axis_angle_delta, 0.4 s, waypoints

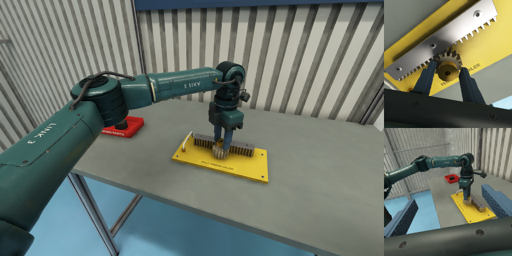R 367 -228 295, 28 96 -7, 96 -27 10, 110. L 553 79 70, 0 0 -100, -73 -68 0, 40. Base. Camera 114 29 382, 81 28 -52, 32 -95 0

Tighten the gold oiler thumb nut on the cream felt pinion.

left position: 0.0 0.0 0.0; rotation: 0.00 0.00 1.00 53.5
base: 0.0 0.0 0.0
